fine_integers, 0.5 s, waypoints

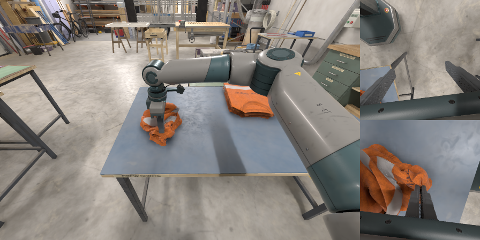R 581 84 873, 0 0 -100, -100 0 0, 4. L 347 516 1092, 0 0 -100, 0 100 0, 128. Base. Head 0 40. Camera 139 3 1304, 76 0 -65, 0 -100 0
58079,8444,87340,-22229,22121,24,356,34727,51647,109157,2,-31393,36,12800,0,0,0,3,6999

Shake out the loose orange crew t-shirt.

59576,7568,96587,-22239,22143,10,0,34712,51652,109140,2,-31405,19,12800,5,-5,2,-7,6999
